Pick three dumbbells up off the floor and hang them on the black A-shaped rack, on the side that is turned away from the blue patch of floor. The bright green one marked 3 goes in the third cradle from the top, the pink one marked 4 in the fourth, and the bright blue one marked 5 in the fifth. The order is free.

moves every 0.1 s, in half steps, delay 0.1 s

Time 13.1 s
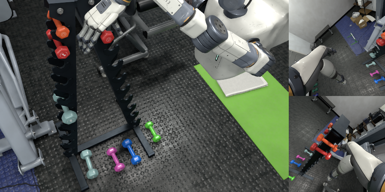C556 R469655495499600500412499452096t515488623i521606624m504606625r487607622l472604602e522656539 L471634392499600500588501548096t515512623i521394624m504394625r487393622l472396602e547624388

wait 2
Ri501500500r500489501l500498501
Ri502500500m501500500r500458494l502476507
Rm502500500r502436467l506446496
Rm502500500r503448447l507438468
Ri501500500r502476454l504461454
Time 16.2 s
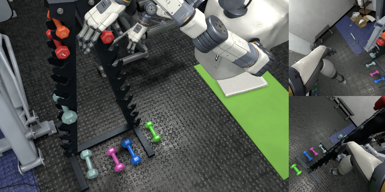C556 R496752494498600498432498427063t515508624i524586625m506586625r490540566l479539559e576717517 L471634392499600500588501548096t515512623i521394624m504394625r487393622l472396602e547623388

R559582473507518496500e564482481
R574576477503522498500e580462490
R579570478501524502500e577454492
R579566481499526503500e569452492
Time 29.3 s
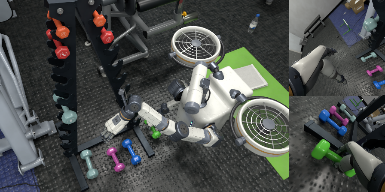C556 R526945481501600500411501454011t515533623i523559625m507558625r490541557l479540552e599859508 L471785392499600500588501548096t515512623i521394624m504394625r487393622l472396602e547775388

R463398553501490497500t504530487r500502499l500501499e482460570
R459400561501488497500e468454579
R457406562501488497500e469464562
R456410560500488500500e477482534
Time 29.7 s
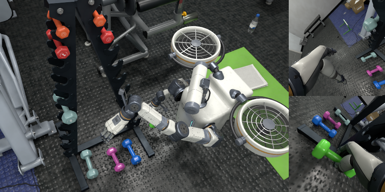C556 R518922495504600502416504446011t516533623i522560625m507558625r490543556l478542551e595848525 L471785392499600500588501548096t515512623i521394624m504394625r487393622l472396602e547775388

R457404558498488504500e482496517
R460398548494488506500t503529488i499482493m498484491e486508504
R463392542494490509500e483520497
R466386532492492513500e480530492
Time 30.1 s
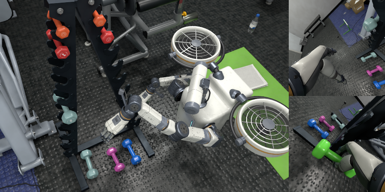C556 R509903507502600501421502438011t515533623i523560625m505558625r490543556l478542550e591850526 L471785392499600500588501548096t515512623i521394624m504394625r487393622l472396602e547775388

R469386523488494515500e472538490
R472384516485496517500e463540491
R475384509482496519500e463522506
R476382504481496522500e468502521
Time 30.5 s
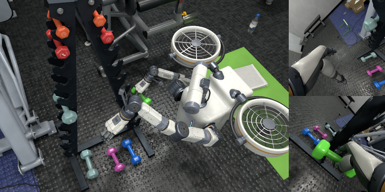C556 R503879511490599492425487435011t515532624i524559625m503557625r490543556l478542550e584857525 L471785392499600500588501548096t515512623i521394624m504394625r487393622l472396602e547775388

R477382498481498522500
R478384493479500523500
R481382489478500524500
R484384487478500524500t503530487
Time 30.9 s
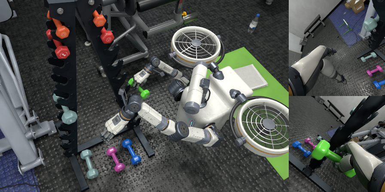C556 R498855510474594477430465438011t515532624i524559625m503557625r490543556l478542550e577856530 L471785392499600500588501548096t515512623i521394624m504394625r487393622l472396602e547775388

R484388487478500524500
R484386487478500524500
R484386487479500523500
R485386488481500522500
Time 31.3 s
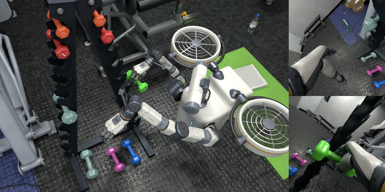C556 R493831506458583463439444445011t513531624i523557625m503557625r490543556l478542550e568855534 L471785392499600500588501548096t515512623i521394624m504394625r487393622l472396602e547775388

R485386488481500522500e458474528
R488388489482502519500
R486388490483502518500
R486386490483502518500
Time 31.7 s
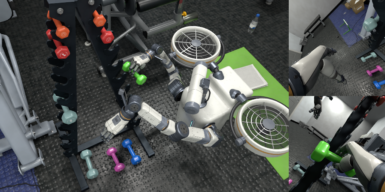C556 R490810503447571453447430453011t513530624i523556625m503556625r490543556l478542550e560850538 L471785392499600500588501548096t515512623i521394624m504394625r487393622l472396602e547775388

R487386492485504517500
R489386495487504516500e455448523
R489384495488504515500e457438522
R489384495491506511500e448434515
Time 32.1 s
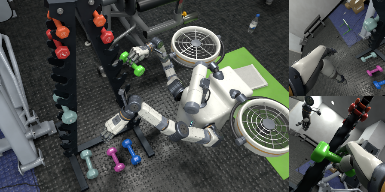C556 R487783501437557446457418463011t513530624i523556624m503556624r490543556l478542550e547836544 L471785392499600500588501548096t515512623i521394624m504394625r487393622l472396602e547775388

R491384494491506511500e438430508
R492384491492506510500e426428497
R491386487494508506500t506534486i497488494e419420487
R493382483496510505500e420410474
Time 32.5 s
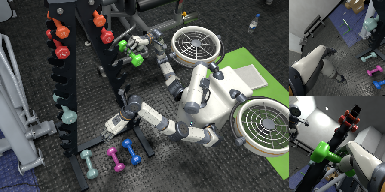C556 R484758499431548446462413470011t512529624i523555624m503555624r490543556l478542550e531819544 L471785392499600500588501548096t515512623i521394624m504394625r487393622l472396602e547775388

R492386481498510504500
R493386478498510504500e442400457
R494386473499512503500e465392454
R498398475503512501500e482404455
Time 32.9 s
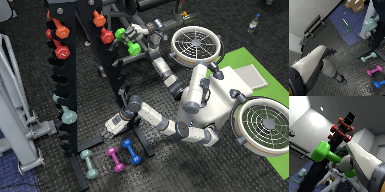C556 R481734495426545450462411475011t513529624i521555624m503555624r490543556l478542550e519797535 L471785392499600500588501548096t515512623i521394624m504394625r487393622l472396602e547775388

R498414475502510499500e489416455
R497432481502508499500e498434461
R499448484502506499500t504534486i500488495m502489493e503452469
R501466490502506499500e502470477
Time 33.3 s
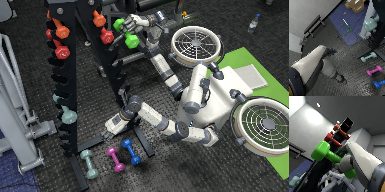C556 R480718491423546456460411477011t514529624i521555624m503554624r490543556l478542550e518781527 L471785392499600500588501548096t515512623i521394624m504394625r487393622l472396602e547775388

R503482493
R502490499
Ri497489495m501489494
hold
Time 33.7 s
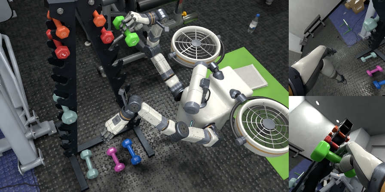C556 R480715490422546458459411478011t514529624i524554623m504555623r490543556l478542550e518779525 L471785392499600500588501548096t515512623i521394624m504394625r487393622l472396602e547775388

hold
R489498491498500501500m501490495
R475502481498502501500
R462504475497504499500
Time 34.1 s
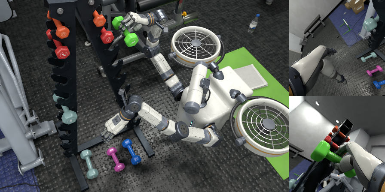C556 R477716488422546458460411479010t513530624i523554623m507555624r490543556l478542550e517781525 L471785392499600500588501548096t515512623i521394624m504394625r487393622l472396602e547775388

R458500473496504501500i498489496m499492496
R456498474
R460496476
R465498480
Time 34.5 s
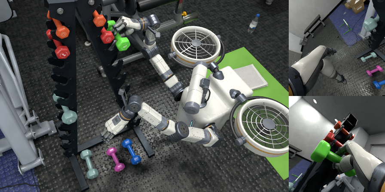C556 R467717482421545458459411481009t513530624i522554624m507555624r490543556l478542550e515782524 L471785392499600500588501548096t515512623i521394624m504394625r487393622l472396602e547775388

R469502482
R474506486t506533486
R479508487501500497500e490506492
R486510490503500493500e492504491
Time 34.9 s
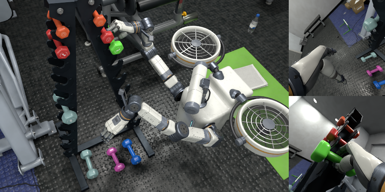C556 R461719479421545458459411481009t513531623i522554624m507555624r490543556l478542550e513783523 L471785392499600500588501548096t515512623i521394624m504394625r487393622l472396602e547775388

R490510492504500492500
R497508495504500492500
R501508497504500492500
R502506499503500493500
